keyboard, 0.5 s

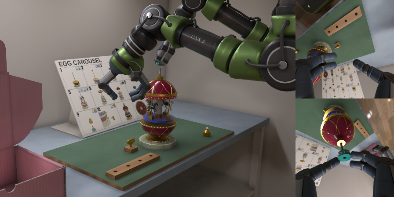R 35 138 1121, -43 88 -21, 18 -14 -97, 21, tips 0 -19 130, 12 20 131, -12 18 130. L -61 219 950, -9 94 33, -97 0 -26, 35, tips 0 27 129, 12 -26 131, -12 -25 130. Base. Camera 422, 1 22 98, 100 -3 0

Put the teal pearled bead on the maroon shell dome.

R> f12 w1 x2 index 0 1 0
